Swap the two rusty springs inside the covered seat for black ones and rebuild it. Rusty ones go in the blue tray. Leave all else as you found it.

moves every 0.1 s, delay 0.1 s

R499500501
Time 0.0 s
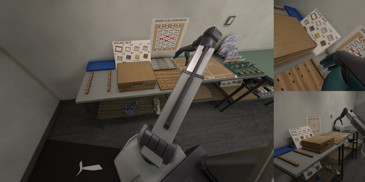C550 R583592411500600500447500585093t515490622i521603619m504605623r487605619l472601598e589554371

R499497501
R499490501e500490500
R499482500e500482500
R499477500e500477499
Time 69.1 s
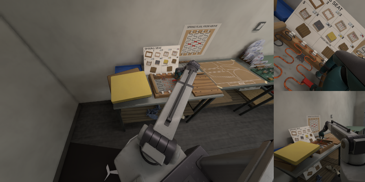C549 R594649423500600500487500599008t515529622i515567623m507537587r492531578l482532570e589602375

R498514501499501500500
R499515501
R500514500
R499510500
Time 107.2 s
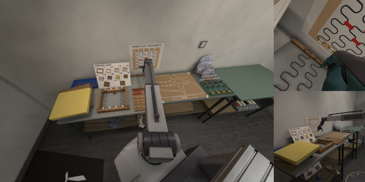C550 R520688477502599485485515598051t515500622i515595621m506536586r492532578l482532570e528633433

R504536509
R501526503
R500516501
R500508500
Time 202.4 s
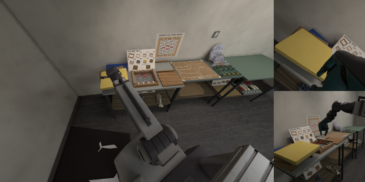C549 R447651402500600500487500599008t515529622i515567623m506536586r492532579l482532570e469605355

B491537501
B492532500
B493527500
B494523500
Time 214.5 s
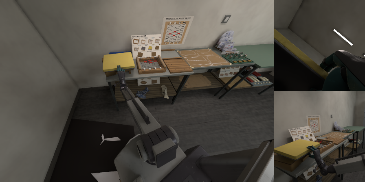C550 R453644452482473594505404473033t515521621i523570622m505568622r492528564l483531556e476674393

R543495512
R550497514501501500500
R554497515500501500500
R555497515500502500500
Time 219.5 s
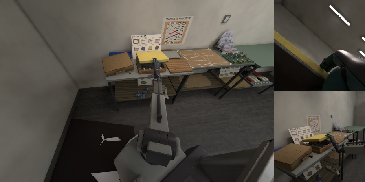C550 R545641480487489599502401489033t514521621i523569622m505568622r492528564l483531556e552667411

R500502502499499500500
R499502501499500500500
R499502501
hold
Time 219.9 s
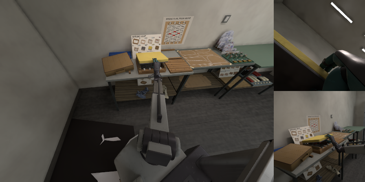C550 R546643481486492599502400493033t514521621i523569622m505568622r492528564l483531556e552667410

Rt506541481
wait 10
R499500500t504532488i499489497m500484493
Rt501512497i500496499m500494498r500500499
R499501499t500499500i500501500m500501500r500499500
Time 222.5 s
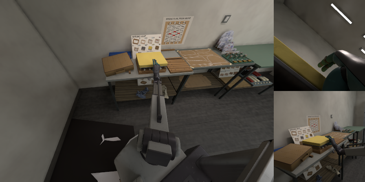C550 R546650479487491599502400491081t515497621i523594622m506592623r491530575l482531566e552673409

R500504499t500499501l500501502
Rt499504501i500499501l500501501
R500502499t499504501
R500501496t499504501
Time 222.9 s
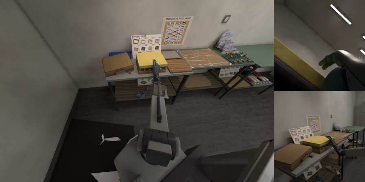C550 R546651478487490599502400490087t516495622i523598621m506597623r492531578l482532570e552675409

R500500492t499502500
R501500489
R501500486
R501501481
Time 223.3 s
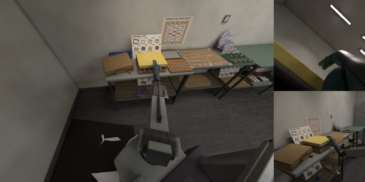C550 R546651474487490599502400490084t515498622i523597621m506597623r492531578l482533570e553675404

R502501477
R502500480
R501500485
R501500493
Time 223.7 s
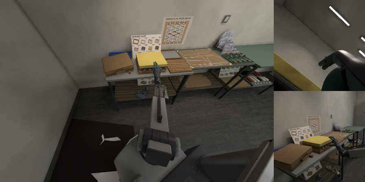C550 R547651466487490599502400490084t515498622i523597621m506597623r491531578l482533570e553674398

R500500498
hold
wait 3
Rt500499500i500501500m500501500r500500501
Rt500496500i499503499m499503500r499504515l500501506
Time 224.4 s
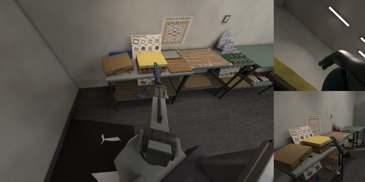C550 R547651464487490599502400490085t515498622i523597621m506598623r492531578l482533570e553674396

Rt500494500i498505498m498505500r496523535l496512524
Rt500493500i498505498m498506500r495555541l491538534
Rm498505500r496568525l490561522
Rm499503500r499551507l492553506
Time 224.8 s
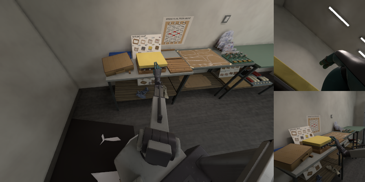C550 R547651464487490599502400490093t515491622i521603619m504604623r486580623l473567605e553674396

Rr501522498l498529496
Rr501508498l501513495
Rt500502500i500499501m500499500r501501499l501505498
R496497499499500499500t500506500i500495502m500495500r500497499l501500500
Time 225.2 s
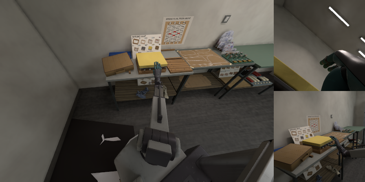C550 R547651464487490599502400490093t515490622i521603619m504605623r487604620l471599600e553674396

R490493498498501499500t500509500i500492502m500492500r500492499l500495503
R481487495496501499500t500510500i500491503m500489500r500491499l500493503
R473481493493501499500t500510500i500490502m500489500r500490500l500494503
R462476492490501498500t500511500m500489500r500490500l501493503
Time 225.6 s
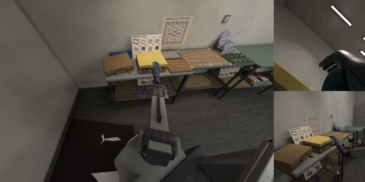C550 R542648463487494599500400494079t515500622i521594622m504595623r487595619l472594602e550670393

R453474494488501497500t500511500i500492501m500489500r500489500l501494502
R447476501486501496500t500509500i500491501m500489500r500489500l501493502
R445480508485500495500t500506500i500490500m500489500r500489500l500492502
R444484515484499494500t500505500i500489500m500489500r500489500
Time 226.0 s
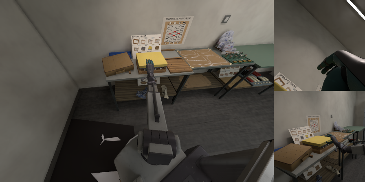C550 R523638462489513599496401513055t515512622i521583623m504581623r487582619l473586605e535654386

R443488520484498494500t500505500i500491500m500489500r500489500l500494502
R442490521485497494500t500506500i500491500m500492500r500489500l500495501
R441491520486497493500t500507500m500494500r500495500l500492501
R441490516486496493500t500507500i500493500m500496500r500496500l500491501
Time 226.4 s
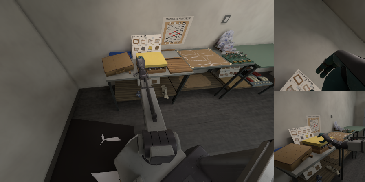C550 R499634469489535593486407534036t515519622i521571623m504569623r487568620l472578607e518640388

R441490511486496493500t500508500i500495500l500491501
R441489504486495492500t500505500
R440489497486495492500t500505500
R443488490487495491500t500503499i500498500m500499500
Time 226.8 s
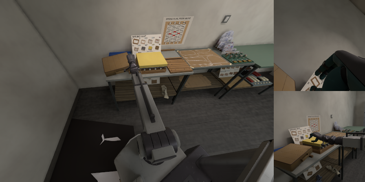C550 R475630471489554583474418550024t515527622i521566623m504566623r487566620l472568608e500627393

R446489484488495492500t500503500i500499500
R454491481489495493500i500501500
R464492481491495494500i500501500
R477494486494497496500
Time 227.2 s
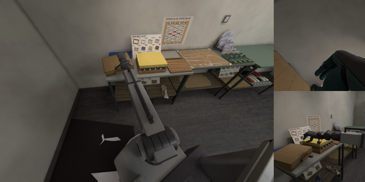C550 R455627464491569572462431561020t515530622i521565623m504565623r487566620l472568608e485614390

R486497491496498497500
R493499496
hold
hold
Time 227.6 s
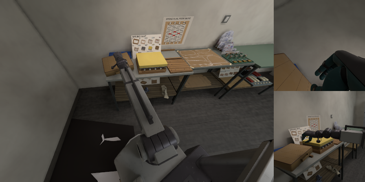C550 R450625460492572569458435563020t515530622i521565623m504565623r487566620l472568608e479609387

hold
R501502501e500503501
R500507501e501507500
R500514501e500514500
R500521501e500521500
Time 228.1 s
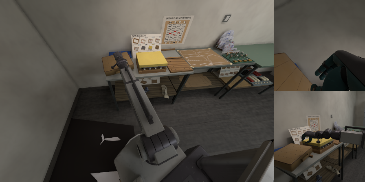C550 R450626460492572569458435563020t515530622i521565623m504565623r487566620l472568608e480608387

R500527500e501526500
R500525500e500524499
R500523501e500523500
R500523501e500523500
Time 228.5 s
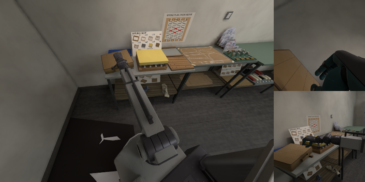C550 R448627462493572569458435564020t515530622i521565623m504565623r487566620l472568608e477610388

R500523501e500523500
R500523500e500523500
R500522500e501522500
R500522501e500522500
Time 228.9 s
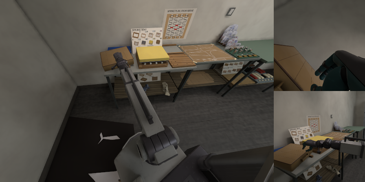C550 R450626462492572569458435563020t515530622i521565623m504565623r487566620l472568608e479609389

R500521501e500521500
R500516501m500501500e500517500
R500509500
hold
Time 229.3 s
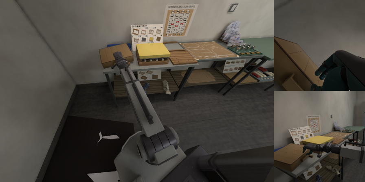C550 R450625462492572569458435563020t515530622i521565623m504565623r487566620l472568608e479608389

hold
hold
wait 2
R502505501
R504511501500500501500
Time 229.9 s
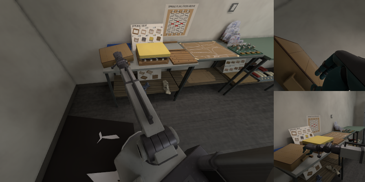C550 R445622455491572569457435562021t515530622i521565623m504566623r487566620l472568608e476605382

R504516502500501501500
R503519502
R501520502
R501520502
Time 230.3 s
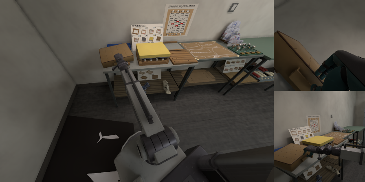C550 R446627455491572569458435563021t515530622i521565623m504566623r487566620l472568608e477610382

R501516503
R501513503t500503500i500498500m500497500r500498500l500506500
R500507502t500506500i500495500m500494500r500495500l500502500
Ri500494499r500495500
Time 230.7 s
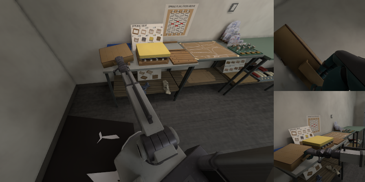C550 R447635456491572569458435563018t515531622i521565623m504564623r487565620l472570608e477616383

R499500501t500505500i500499500m500494500r500495500l500499500
Rt500500499m500494500r500495500
Rm500494500r500495500
Rm500494499r500499500l500505500
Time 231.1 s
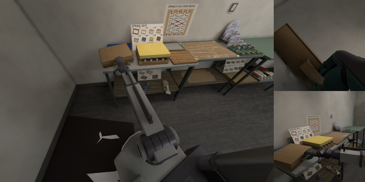C550 R446635456491572569458435563013t515533623i521565623m504557624r487559620l472570608e477616383

Rt502516494i500491498m500496497r500497499
Rt504530487i499483496m501494496r501495498l500503500
Rt506539478i499477492m501490494r501493498l501500500
R500496500501500501500t505536479i499478493
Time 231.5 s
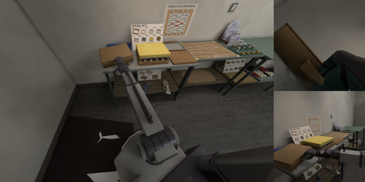C550 R446635456491572568458435563008t515536621i521563623m504555623r487557620l472574608e477616383

R500492500m500489494r501493497
R501487500503500501500r501492497
R501482500i498480493
R501474500
